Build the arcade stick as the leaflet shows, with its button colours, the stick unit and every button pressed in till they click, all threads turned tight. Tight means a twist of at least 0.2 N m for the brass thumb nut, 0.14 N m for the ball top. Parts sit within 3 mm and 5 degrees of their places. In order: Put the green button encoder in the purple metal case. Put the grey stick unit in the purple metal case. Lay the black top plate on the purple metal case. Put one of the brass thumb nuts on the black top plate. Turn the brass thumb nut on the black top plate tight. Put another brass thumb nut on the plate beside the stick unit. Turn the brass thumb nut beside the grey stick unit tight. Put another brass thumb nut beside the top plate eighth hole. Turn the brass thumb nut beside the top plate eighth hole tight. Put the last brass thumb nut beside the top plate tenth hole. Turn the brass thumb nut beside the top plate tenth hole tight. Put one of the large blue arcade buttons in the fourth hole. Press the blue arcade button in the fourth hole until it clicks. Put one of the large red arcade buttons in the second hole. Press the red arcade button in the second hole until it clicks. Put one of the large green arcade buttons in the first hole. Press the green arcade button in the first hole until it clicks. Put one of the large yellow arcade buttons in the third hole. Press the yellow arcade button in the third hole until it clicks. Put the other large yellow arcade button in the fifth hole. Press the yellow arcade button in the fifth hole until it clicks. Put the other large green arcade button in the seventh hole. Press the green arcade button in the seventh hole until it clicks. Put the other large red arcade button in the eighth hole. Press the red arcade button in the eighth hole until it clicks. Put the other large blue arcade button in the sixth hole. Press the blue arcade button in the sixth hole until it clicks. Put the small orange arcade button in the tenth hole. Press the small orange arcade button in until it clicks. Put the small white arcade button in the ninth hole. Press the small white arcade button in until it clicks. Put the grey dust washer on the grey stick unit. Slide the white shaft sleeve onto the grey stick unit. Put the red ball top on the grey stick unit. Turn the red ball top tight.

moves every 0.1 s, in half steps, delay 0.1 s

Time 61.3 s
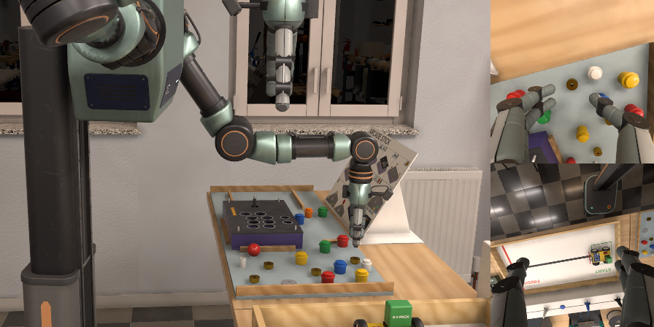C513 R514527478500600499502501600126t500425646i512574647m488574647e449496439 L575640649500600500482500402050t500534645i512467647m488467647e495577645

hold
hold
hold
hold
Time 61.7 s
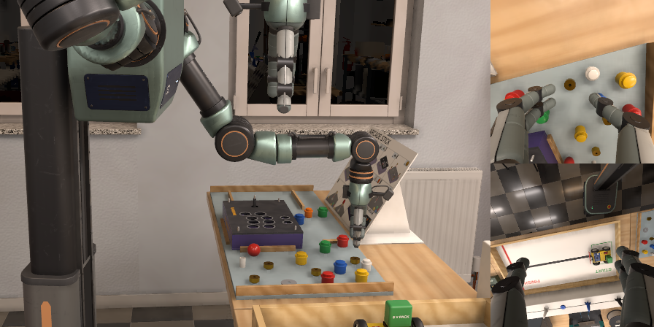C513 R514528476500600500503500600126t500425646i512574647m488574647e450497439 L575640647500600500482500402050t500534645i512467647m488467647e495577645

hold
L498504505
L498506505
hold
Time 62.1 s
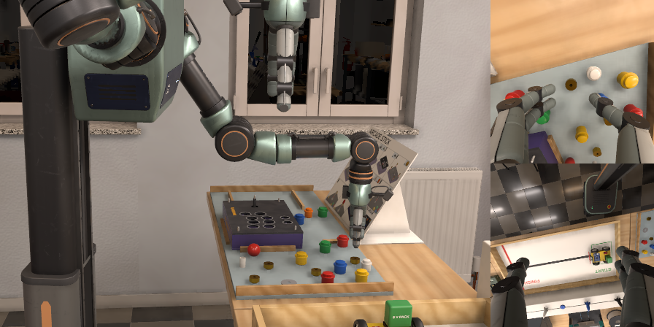C513 R514527477500600500502500600126t500425646i512574647m488574647e450497439 L574640648500600500482500402050t500534645i512467647m488467647e495577645

hold
hold
hold
hold
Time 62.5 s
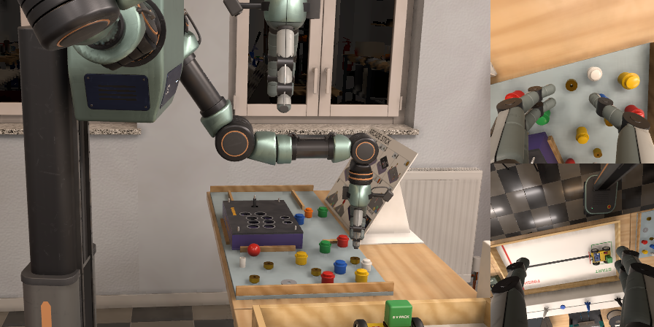C513 R514527476500600500503500600126t500425646i512574647m488574647e450497439 L575641648500600500482500402050t500534645i512467647m488467647e495577645

hold
hold
L497520499t500496500i500504500m500504500
L497540499498500501500t500489500i500512500m500512500
L497554499t500489500m500512500
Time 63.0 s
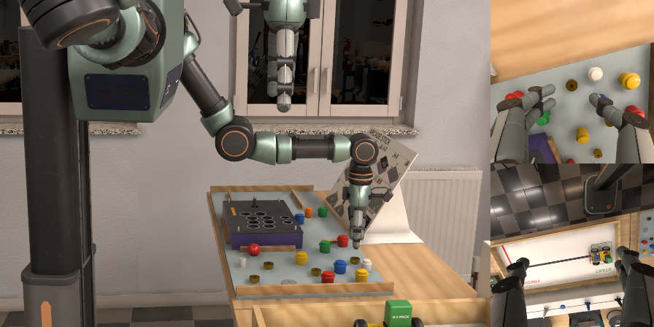C513 R514527476500600500503500600126t500425646i512574647m488574647e450497439 L575642648500600500482500402049t500534645i512467647m488468647e495577645

L498554501t500489500i500512500m500512500
L498542501t500492500
L498524501t500492498i500507498m500507498
L498508501t500498500i500503500m500503500
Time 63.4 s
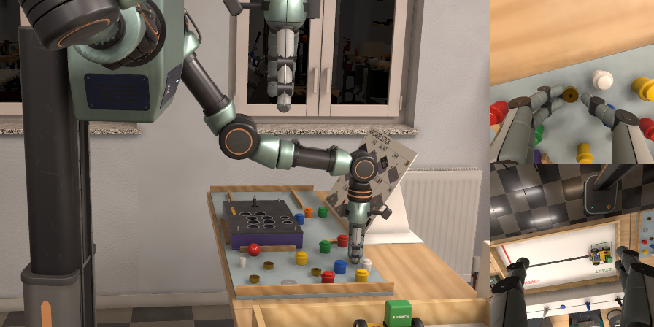C513 R514527476500600500503500600126t500425646i512574647m488574647e450497439 L574653648499600499482499402023t500521645i512481647m488481647e497575644

Lt500499500m500502500
Lt500486495i500511497m500511497
Lt500474487i500521491m500521491
Lt500469481i500525487m500525487
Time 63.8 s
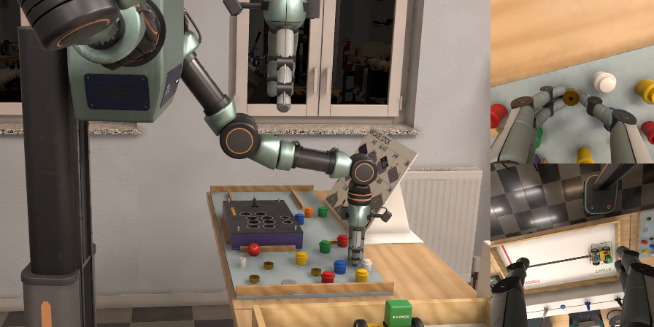C513 R514527476500600500503500600126t500425646i512574647m488574647e450497439 L575654648500600500482499402017t500517645i512484646m488484646e498575644

Lt500471483
Lt500470483i500525488m500526488
hold
hold
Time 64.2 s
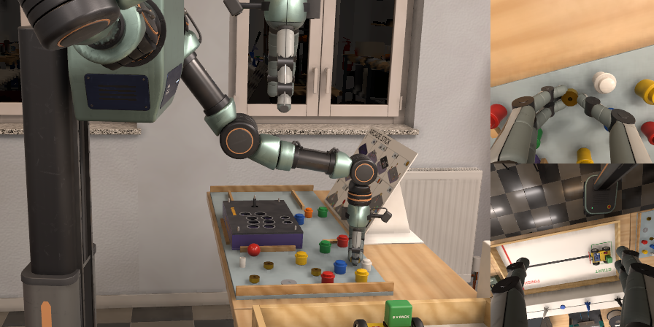C513 R514527476500600500503500600126t500425646i512574647m488574647e450497439 L575654648500600499482499402012t500514643i512485646m488485646e498575644

L493478508500494500500t500471484m500526487
L488462523502486499500
L473456551502470499500
L460462577500454500500
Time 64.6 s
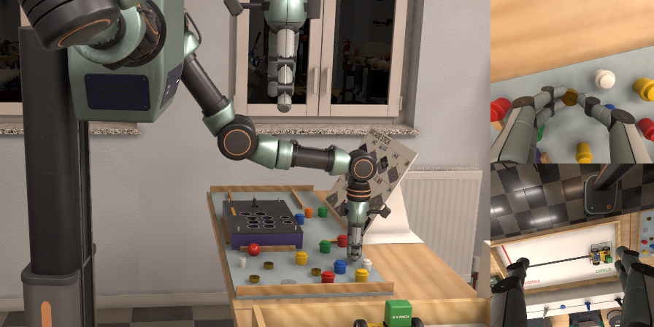C513 R514527476499600500503500600126t500425646i512574647m488574647e450497439 L574651650500600500486500401012t500514643i512485646m488485646e495576646

L449468599500440500500
L445472611500432500500
L443476616498428501500
L441480617498426501500
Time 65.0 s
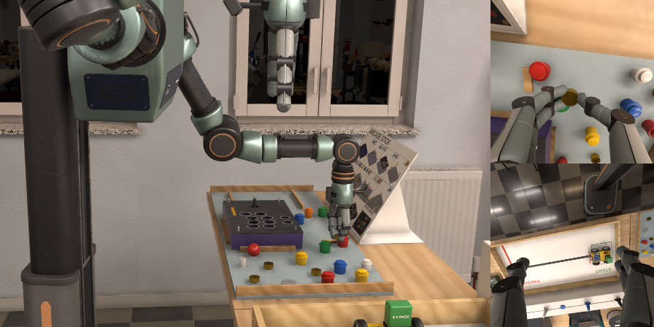C513 R514527476500600500503500600126t500425646i512574647m488574647e450497439 L565644667500600501524501403012t500514643i512485646m488485646e485579659

L442484614500428500500
L440486615500428500500
L443484612500430500500
L440484615500428500500
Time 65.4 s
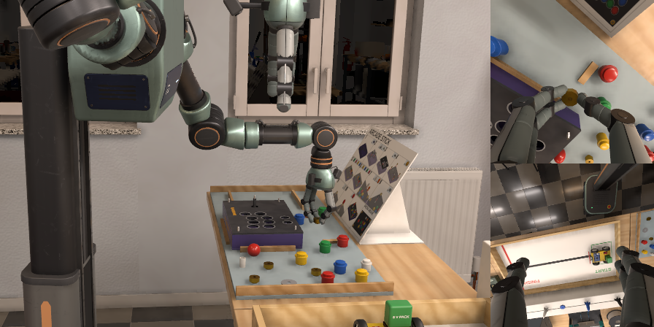C513 R514527477500600500503500600126t500425646i512574647m488574647e450497439 L553641691500600500569500428012t500514643i512485646m488485646e475575678

L441484617500426500500
L442486614500428500500
L446486605500432500500
L449486599500438500500
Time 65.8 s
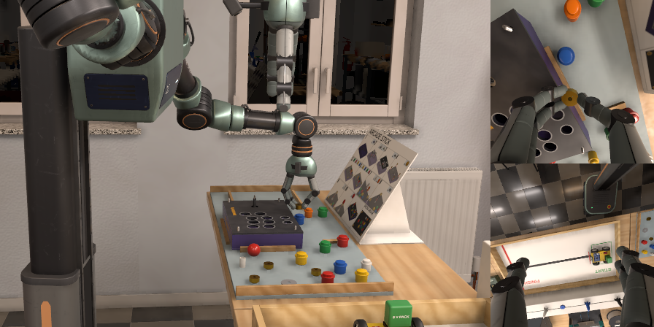C513 R514527477500600500503500600126t500425646i512574647m488574647e450497439 L542638714500600500596500471012t500514643i512485646m488485646e466565694

L457488583500448500500
L463490569500456500500
L472496549500468500500
L481502536501478502500
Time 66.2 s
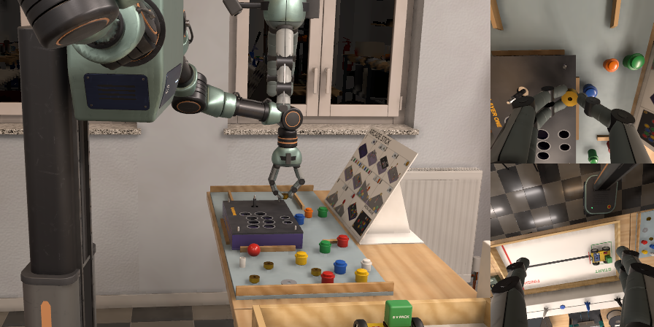C513 R514527477500600500503500600126t500425646i512574647m488574647e450497439 L533636732500600500600500509012t500514643i512485646m488485646e462556702

L489502517503488501500
L494500506
hold
hold
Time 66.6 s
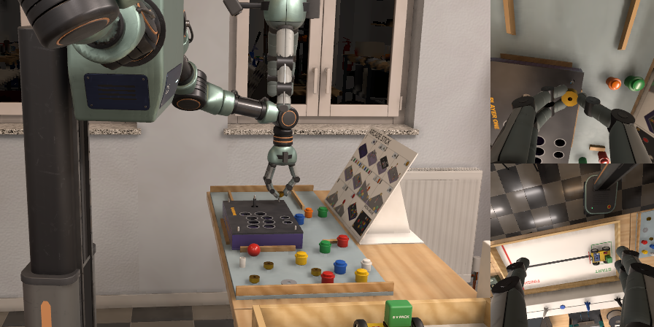C513 R514527477500600500503500600126t500425646i512574647m488574647e450497439 L530636737500600501598500520012t500514643i512485646m488485646e462555702

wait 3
Lt500472484m500527486
hold
hold
L497498499499500498500
L498498501
L499498514
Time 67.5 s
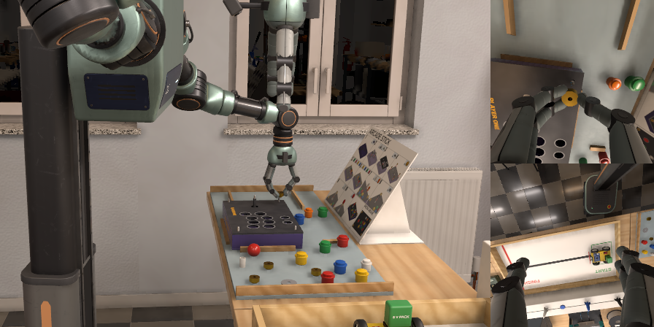C513 R514527477500600500503500600126t500425646i512574647m488574647e450497439 L530636737500600501598500519012t500514643i512485646m488485646e462555703

L498500526
L498502522
L499504510
L498506501
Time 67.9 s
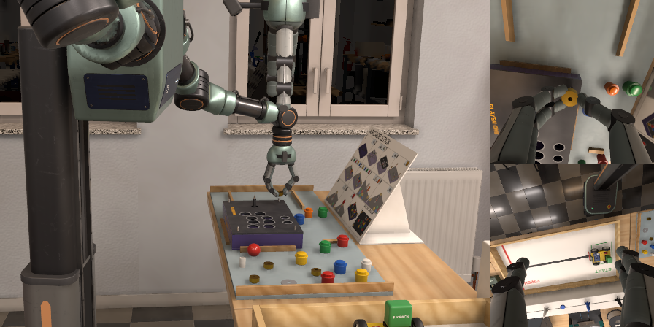C513 R514527477500600500503500600126t500425646i512574647m488574647e450497439 L530637740500600500598500520012t500514643i512485646m488485646e464555702

L497508499
L496508497
L499508498
hold
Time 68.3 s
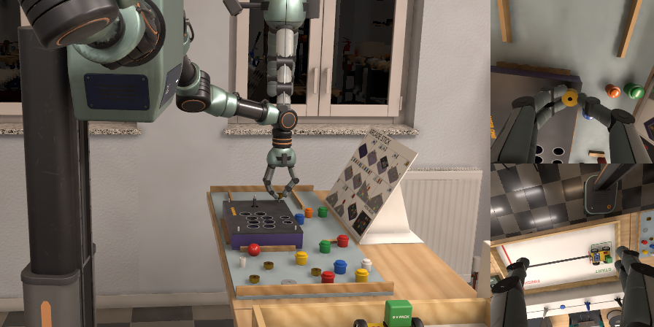C513 R514527477500600500503500600126t500425646i512574647m488574647e450497439 L530639741500600500598500520012t500514643i512485646m488485646e465556701

hold
hold
L497502499500512500500
L497504499500528500500
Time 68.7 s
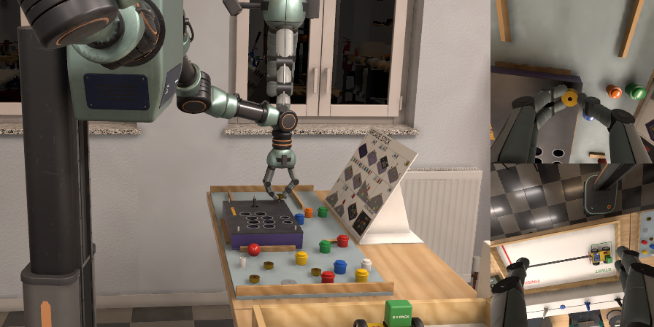C513 R514527477500600500502500600126t500425646i512574647m488574647e450497439 L530640741500600500598500520012t500514643i512485646m488485646e466557701

L499504498500566500500
L499500498500600500500
L498498496500620500500
L496498497500626500500
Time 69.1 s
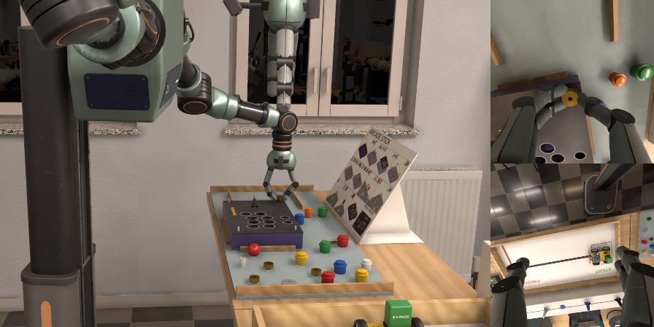C513 R514527477500600500503500600126t500425646i512574647m488574647e450497439 L530641740500600500598500478012t500515643i512485646m488485646e466557700

L496498497499624498500
L497498499499624498500
L497498499499622498500
L496498500500620500500
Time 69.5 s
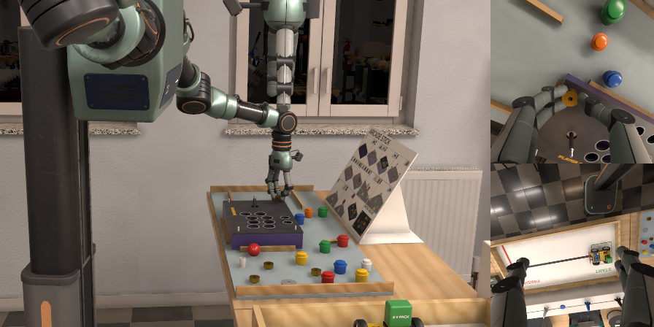C513 R514527477500600500503500600126t500425646i512574647m488574647e450497439 L530641740500600500545500411012t500515644i512485646m488485646e465557700

L496498500500620500500
L496498502498620501500
L496498502498618501500
L496498502499618498500
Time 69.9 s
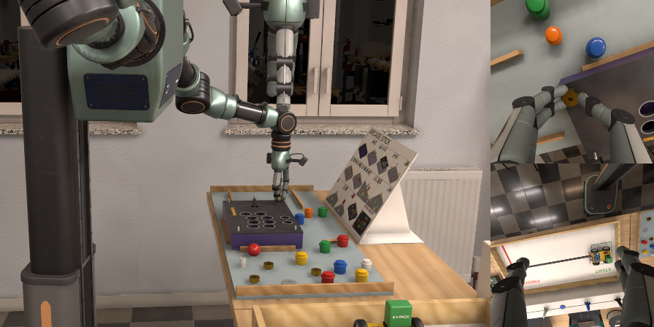C513 R514527477500600500502500600126t500425646i512574647m488574647e450497439 L529641740500600500463500407012t500515644i512486645m488486645e465557701

L496498502499620498500
L499498503500618500500
L499498503500620500500
L499498503500618500500
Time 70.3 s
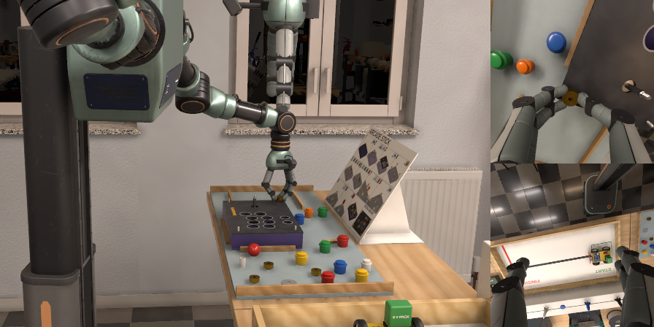C513 R514527477500600500503500600126t500425646i512574647m488574647e450497439 L529641740500600500406500465012t500515644i512486645m488486645e465557701

L499498503500622500500
L501498502500618500500
L501498502500620500500
L501498502500620500500
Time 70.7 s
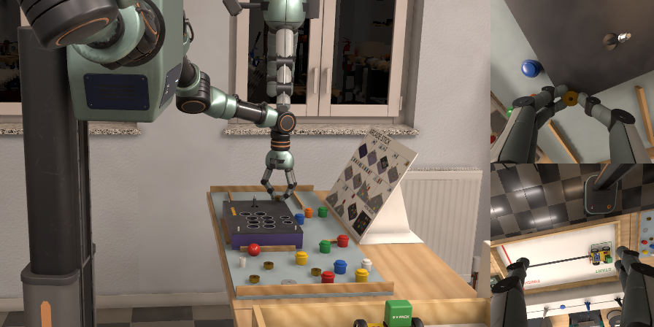C513 R514527477500600500503500600126t500425646i512574647m488574647e450496439 L529641741500600500411500545012t500515644i512486645m488486645e465557701

L503498501500620500500
L503498501500620500500
L503498501500618500500
L502498499502620499500
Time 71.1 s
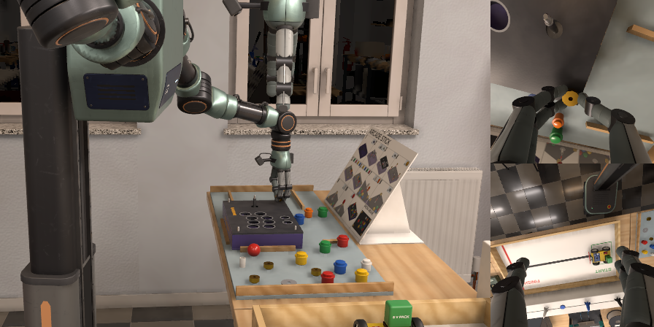C513 R514527477500600500503500600126t500425646i512574647m488574647e450496439 L529641741500600500474500597012t500515644i512486645m488486645e466557700

L502498499502620499500
L502498499502620499500
L502498499500612500500
L502498499500572500500
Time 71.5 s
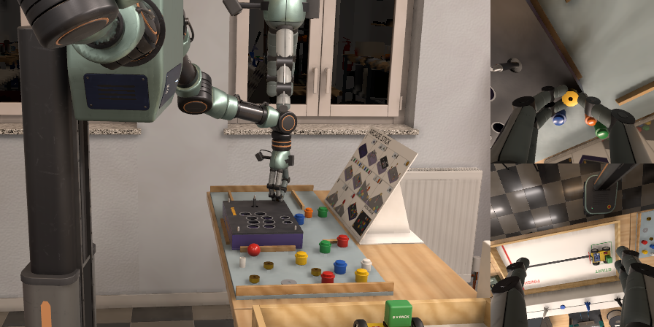C513 R514527477500600500503500600126t500425646i512574647m488574647e450496439 L530641741500600500555500584012t500515644i512485645m488486645e466557700

L502498499500528500500
hold
hold
L500496500500496500500t500479490i500518492m500519491
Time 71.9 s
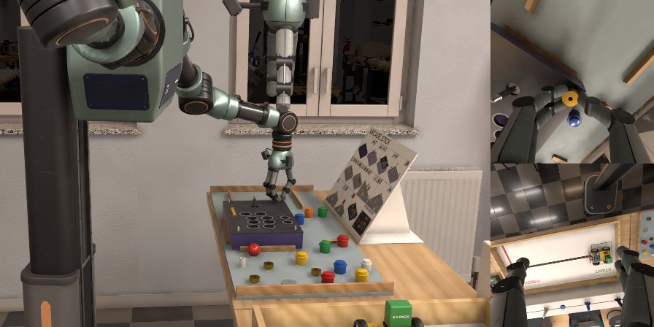C513 R514527477500600500503500600126t500425646i512574647m488574647e450496439 L530641741499600500579500562012t500515644i512485646m488486645e467557700

L499496498500492500500t500494498i500506498m500506498
L500496500500490500500t500501500i500499500m500499500
L500496500499488498500t500502500i500498500m500498500
L499496498501488497500t500503500i500497500m500498500
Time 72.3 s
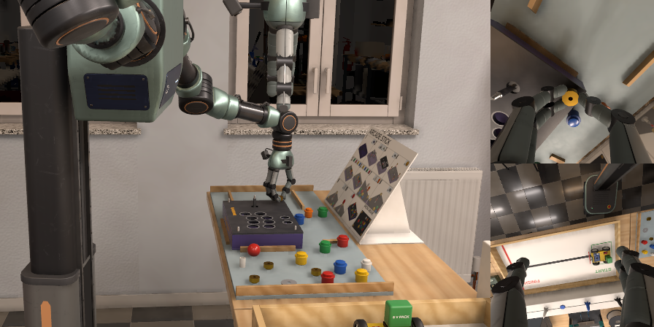C513 R514527477500600500503500600126t500425646i512574647m488574647e450496439 L530641741499600500576501565015t500516644i512484646m488484646e467557700

L497498499502482499500t500504500i500497500m500497500
L497498499500446500500
L497498499500406500500t500501499m500498499
L496498500500384500500i500499499
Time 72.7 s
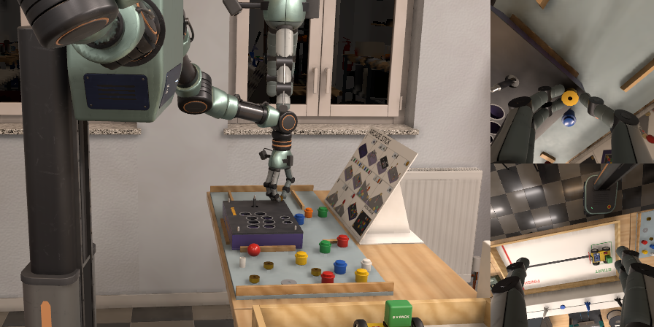C513 R514527477500600500503500600126t500425646i512574647m488574647e450496439 L530640741500600500563500578023t500520644i512480646m488481646e466557700

L494498501500380500500t500501500i500499500m500499500
L496498500500378500500t500502501i500498500m500498501
L495498498500380500500t500503502m500498501
L496498497500380500500i500498501m500498501
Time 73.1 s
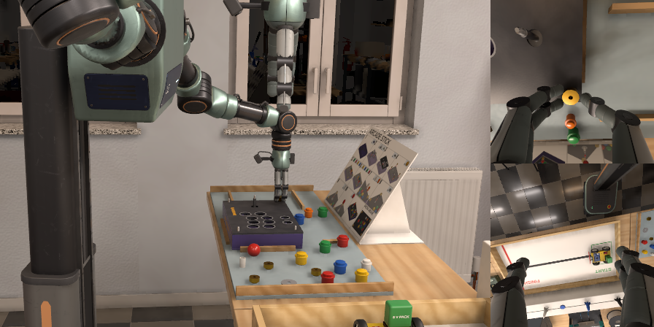C513 R514527477500600500503500600126t500425646i512574647m488574647e450497439 L530640741500600500485500599025t500521644i512479646m488479646e466557701

L496498497500380500500t500502501
L496498497500378500500
L496498497500378500500
L497498499500380500500
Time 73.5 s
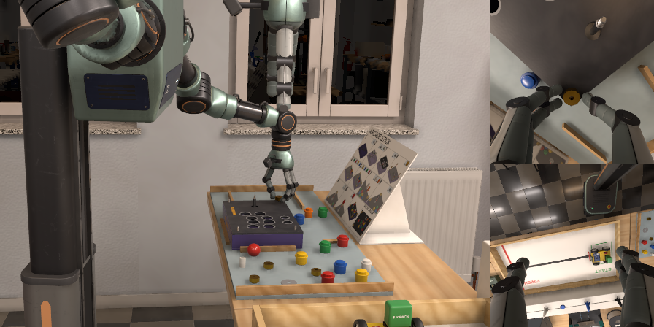C513 R514527477500600500502500600126t500425646i512574647m488574647e450497439 L529640741500600500416500554029t500523645i512477647m488478647e465557701

L496498497500380500500
L498498496500378500500
L498498496500378500500
L499498498500380500500
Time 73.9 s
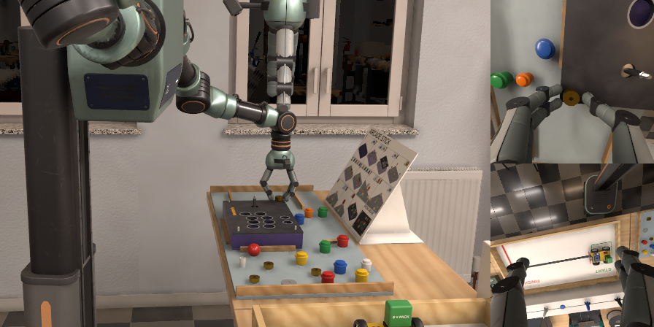C513 R514527477500600500503500600126t500425646i512574647m488574647e450497439 L529640740500600500404500471029t500524645i512477647m488478647e465557701

L499498498500378500500
L499498498500378500500
L499498498500378500500
L502498499500380500500
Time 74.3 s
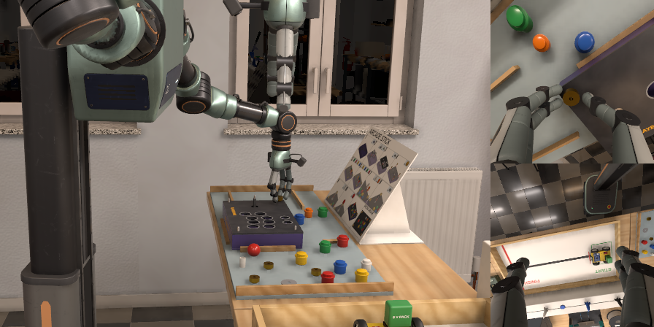C513 R514527477500600500503500600126t500425646i512574647m488574647e450497439 L529640740500600500458499409029t500524645i512477647m488478647e465557701

L502498499502380499500
L500498500503378501500
L498498501500380500500
L500498500500378500500
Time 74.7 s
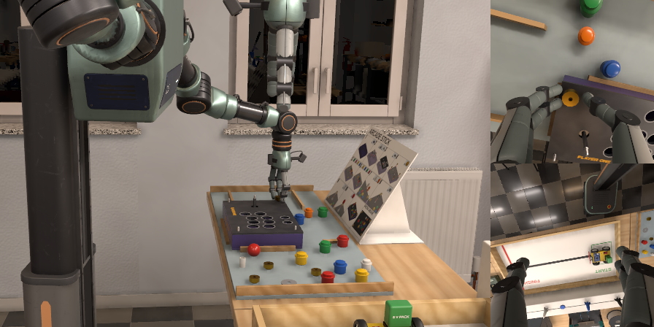C513 R514527477500600500503500600126t500425646i512574647m488574647e450497439 L530640740500600500540500408029t500524645i512477647m488478647e466557700

L500498500500380500500
L500498500500380500500
L498498501500380500500
L498498501500380500500
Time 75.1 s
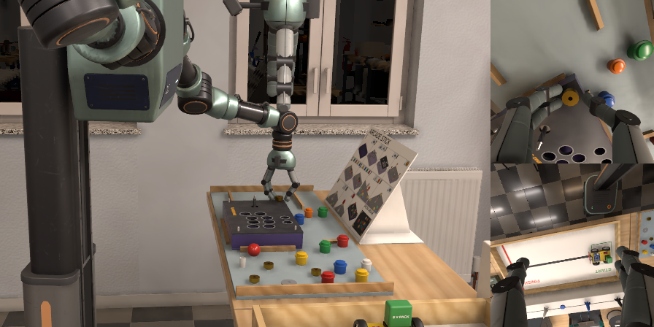C513 R514527477500600500503500600126t500425646i512574647m488574647e450497439 L530640740500600500595500470029t500524645i512477647m488478647e466557700

L498498501500414500500
L498498501500458500500
hold
hold
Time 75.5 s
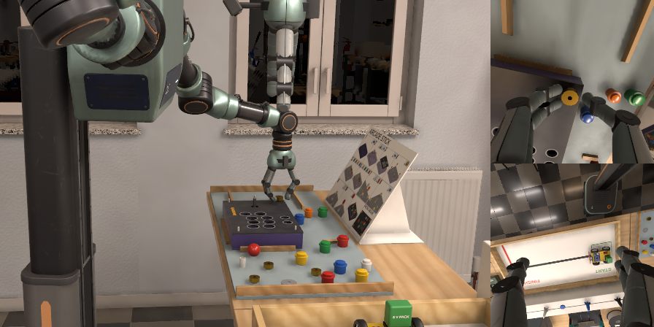C513 R514527477500600500503500600126t500425646i512574647m488574647e450497439 L530640741500600499596500529029t500524645i512477647m488478647e467557700

hold
hold
L496498497
L498496496
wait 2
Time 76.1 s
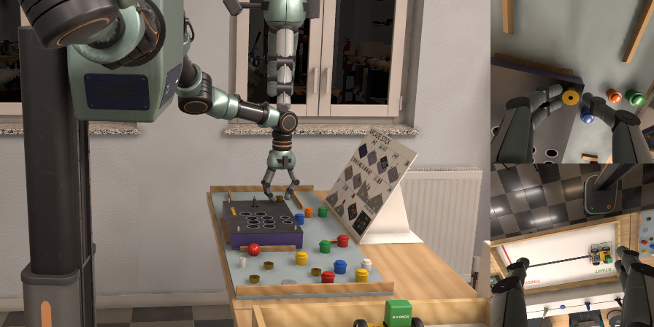C513 R514527477500600500503500600126t500425646i512574647m488574647e450497439 L530640740500600499596500529029t500524645i512477647m488478647e466557700

hold
L497498499502502499500t500495500i500506500m500505500
L497498499502506499500
L497498499500510500500t500495500i500506500m500505500
L497498499500518500500t500497499i500503499m500503499
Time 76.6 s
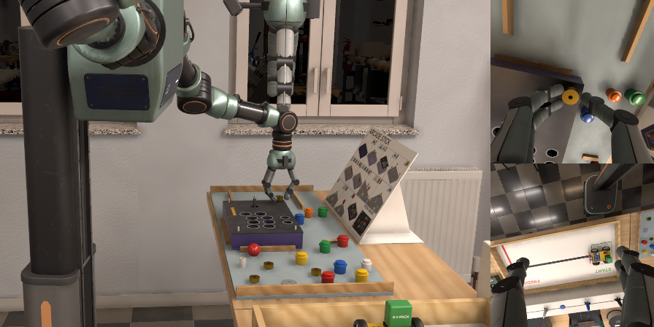C513 R514527477500600500503500600126t500425646i512574647m488574647e450497439 L530640740500600500596500528023t500520645i512481647m488480647e466557700

L499498498500554500500t500488495i500510496m500509497
L498498496500592500500t500486494i500512495m500510496
L496498497500618500500t500489495i500511496m500508497
L496498497500624500500t500487495i500514495m500509497
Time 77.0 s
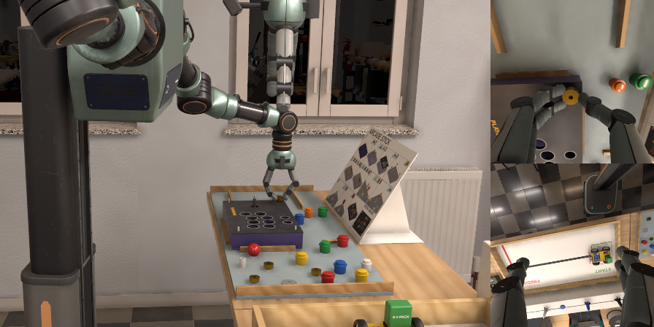C513 R514527477500600500502500600126t500425646i512574647m488574647e450497439 L530640740500600500600500493016t500516644i512482647m488485646e466557700

L496498497501622502500t500483492i500517493m500512495
L495498498501620502500t500480490i500519492m500515494
L496498500500620500500t500477489i500522491m500517493
L496496500500620500500t500477489
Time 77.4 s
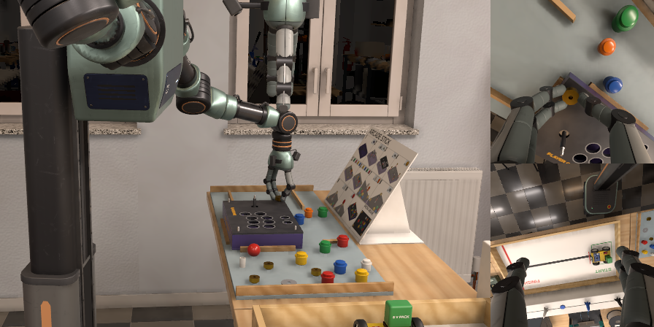C513 R514527477500600500503500600126t500425646i512574647m488574647e450497439 L529641740499600501559501419015t500516644i512483646m488486645e465557700

L496496500500622500500t500476488i500523491m500517493
L496498502500622500500i500522491
L496498502500624500500t500478489m500516493
L496496502500622500500i500521491
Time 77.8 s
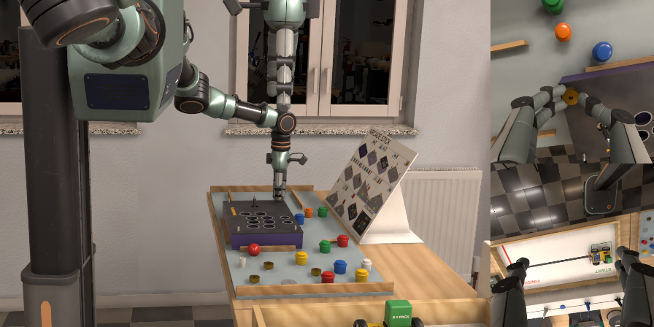C513 R514527477500600500503500600126t500425646i512574647m488574647e450497439 L529641740500600501479501402014t500515644i512483646m488486645e464557701

L498498501501620502500t500479490i500520492m500515494
L499498503501622502500t500480491
L499496503501622502500m500514494
L499498503498620501500
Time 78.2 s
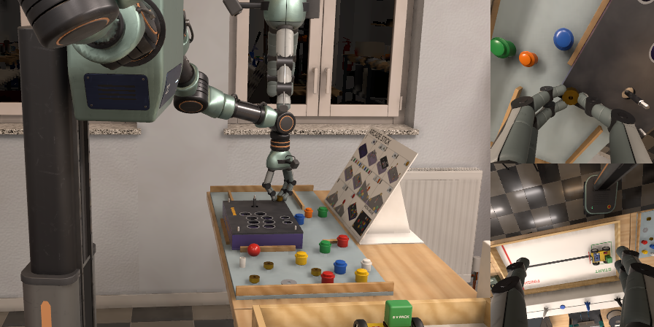C513 R514527477500600500502500600126t500425646i512574647m488574647e450497439 L529641741500600502412501453014t500516644i512483646m488486645e464556701

L501498502498620501500
L500498500500624500500t500481491i500519492m500513495
L500498500500620500500i500518493
L500498500500622500500m500512495
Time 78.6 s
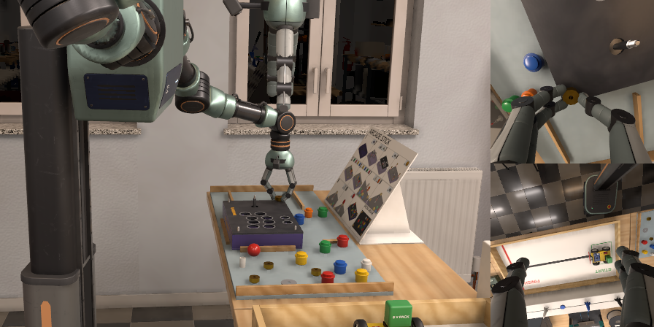C513 R514527477500600500503500600126t500425646i512574647m488574647e450497439 L529641741501600501406501534014t500516644i512483646m488486645e464556701

L500498500501624502500
L502498499503624501500
L502498499500622500500
L501498497500622500500
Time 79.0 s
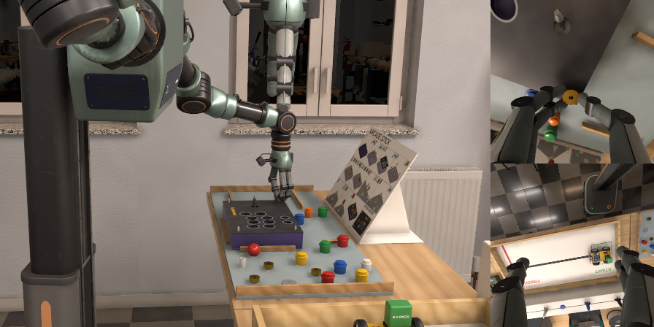C513 R514527477500600500503500600126t500425646i512574647m488574647e450497439 L530641741501600500464500593014t500516644i512483646m488486645e465557701

L501498497500620500500
L501498497500622500500
L499498498500620500500
L499498498502590499500
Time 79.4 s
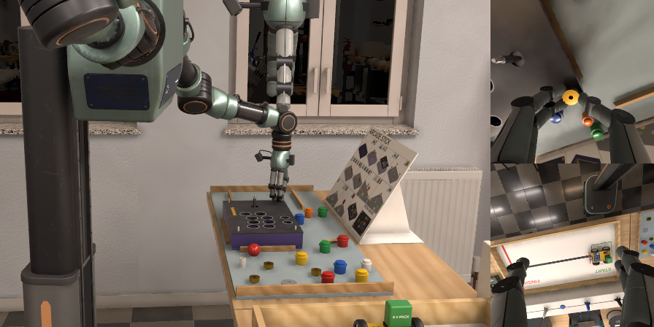C513 R514527477500600500502500600126t500425646i512574647m488574647e450497439 L530641741500600499547500588014t500516644i512483646m488486645e466557700

L499498498502542499500t500482492
hold
hold
L498498501500496500500t500488495i500512496m500508497
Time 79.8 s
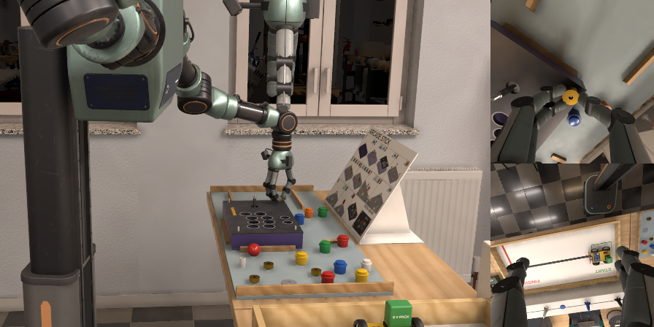C513 R514527477500600500503500600126t500425646i512574647m488574647e450497439 L530641741500600500578500563014t500516644i512483646m488486645e466557700

L496498502500492500500t500497499i500503499m500502499
L496498502502490499500t500501500i500499500m500499500
L496498502502482499500t500502500i500498500m500498500
L496498502500446500500t500503500i500497500m500497500
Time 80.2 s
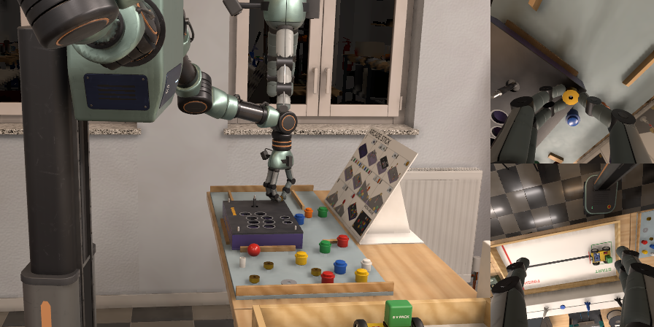C513 R514527477500600500503500600126t500425646i512574647m488574647e450497439 L530641741500600500575500566017t500517645i512482647m488485646e466557700

L496498502500406500500t500504500i500497500m500497500
L496498500500384500500i500497500m500498500
L496498500500378500500t500501500
L496498500500380500500t500501500m500498500
